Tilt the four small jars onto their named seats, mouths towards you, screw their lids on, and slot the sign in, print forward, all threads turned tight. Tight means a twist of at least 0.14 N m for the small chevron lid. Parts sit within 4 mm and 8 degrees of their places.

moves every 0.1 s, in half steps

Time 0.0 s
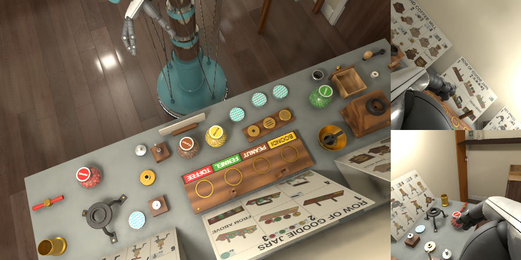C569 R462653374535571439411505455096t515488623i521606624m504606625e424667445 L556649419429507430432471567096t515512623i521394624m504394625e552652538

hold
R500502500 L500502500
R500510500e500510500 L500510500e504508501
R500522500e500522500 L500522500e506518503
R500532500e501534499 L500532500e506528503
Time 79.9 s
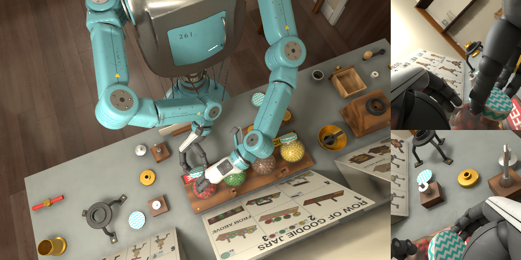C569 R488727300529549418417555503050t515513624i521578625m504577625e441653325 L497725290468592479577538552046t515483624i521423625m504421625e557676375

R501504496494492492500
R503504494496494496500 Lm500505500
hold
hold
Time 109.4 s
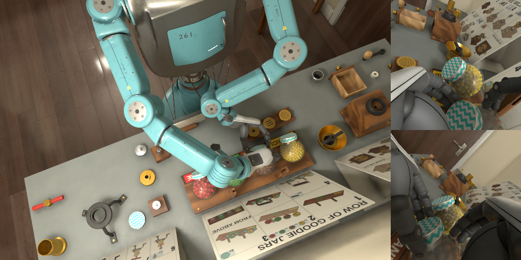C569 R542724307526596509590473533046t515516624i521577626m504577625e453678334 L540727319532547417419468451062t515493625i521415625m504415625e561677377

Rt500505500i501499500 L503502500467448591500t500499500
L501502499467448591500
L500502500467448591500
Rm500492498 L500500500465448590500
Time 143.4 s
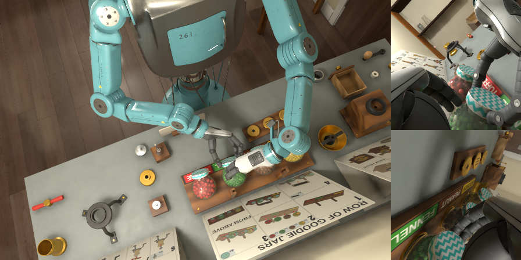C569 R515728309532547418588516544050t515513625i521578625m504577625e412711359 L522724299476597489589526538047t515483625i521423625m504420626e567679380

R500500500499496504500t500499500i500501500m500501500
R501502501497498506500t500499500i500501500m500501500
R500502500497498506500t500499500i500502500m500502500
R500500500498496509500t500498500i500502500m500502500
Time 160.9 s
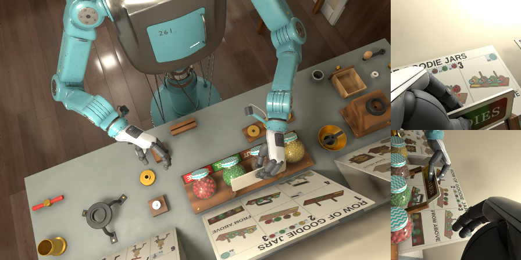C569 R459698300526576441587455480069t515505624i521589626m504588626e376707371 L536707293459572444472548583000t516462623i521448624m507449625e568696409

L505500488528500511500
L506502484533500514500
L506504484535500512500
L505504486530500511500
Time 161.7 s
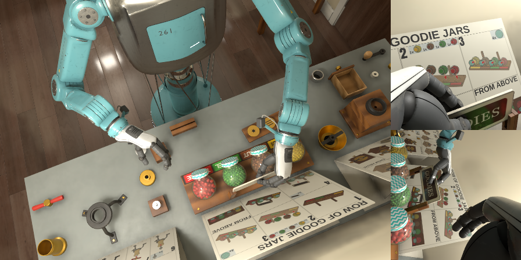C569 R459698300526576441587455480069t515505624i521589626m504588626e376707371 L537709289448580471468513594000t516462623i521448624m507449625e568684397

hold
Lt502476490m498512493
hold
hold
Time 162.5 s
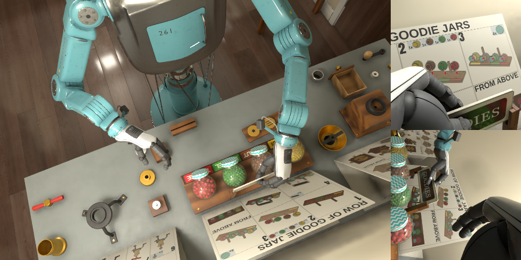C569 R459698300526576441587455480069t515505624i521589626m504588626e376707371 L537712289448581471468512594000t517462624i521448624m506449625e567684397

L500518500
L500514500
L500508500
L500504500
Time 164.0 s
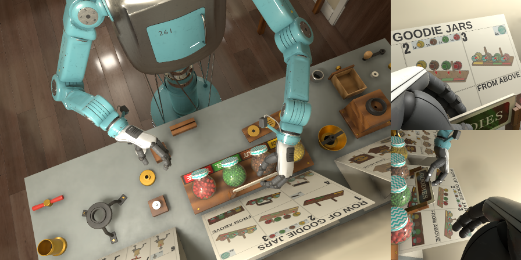C569 R459698300526576441587454480069t515505624i521589626m504588626e376707371 L540709291449581471467513594019t516471624i522437625m507437625e568684398

L539442546495496490500t499518501i500482501m498486500
L541452574490492475500t500518500i500482500m498485500
L536472597485488460500t500514500i500485500m499484501
L534482609479484452500m499487500
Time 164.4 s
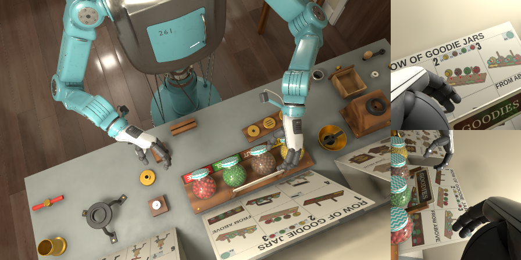C569 R459698300526576441587454480069t515505624i521589626m504588626e376706371 L549701307469587461465528589059t515491624i522415625m504418626e580683411

L533488610478484450500
L530492610478484450500
L530494607478484453500
L527496599479486457500
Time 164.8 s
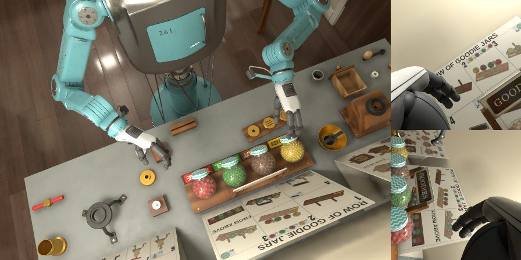C569 R459698300526576441587454480069t515505624i521589626m504588626e376706371 L556698329505583445469554578065t515494624i522413625m504413625e587687432

L523498585482488463500
L518498564487492475500
L514500545494496486500
L508500524
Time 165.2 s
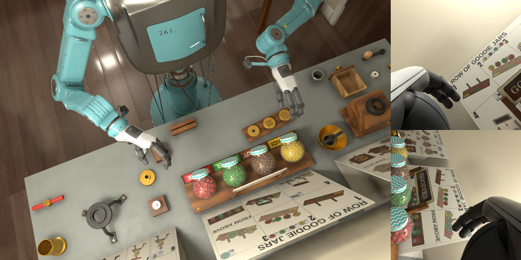C569 R459698300526576441587454480069t515505624i521589626m504588626e376706371 L560698341520576439475565572065t515494624i522413625m504413625e590686445

hold
hold
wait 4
L503502500
hold
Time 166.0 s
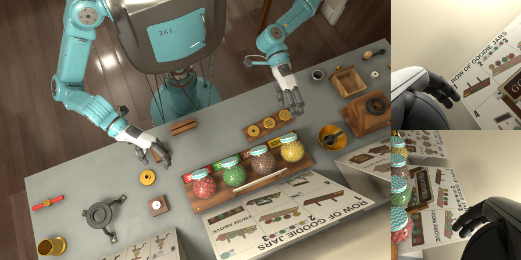C569 R459698300526576441587454480069t515505624i521589626m504588626e376706371 L561698342521577439475564572065t515494624i522413625m504413625e590686446

hold
hold
hold
hold
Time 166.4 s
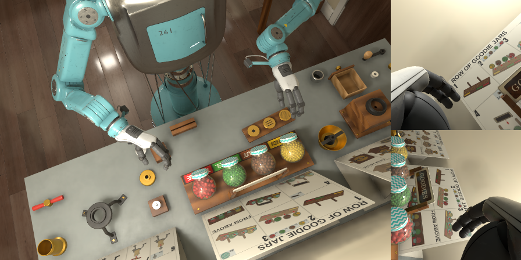C569 R459698300526576441587454480069t515505624i521589626m504588626e376706371 L561698342521577439475564572065t515494624i522413625m504413625e590686446

hold
hold
hold
hold
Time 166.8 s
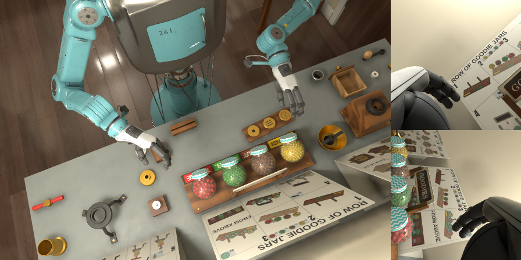C569 R459698300526576441587454480069t515505624i521589626m504588626e376706371 L561698342521577439475564572065t515494624i522413625m504413625e590686446

done
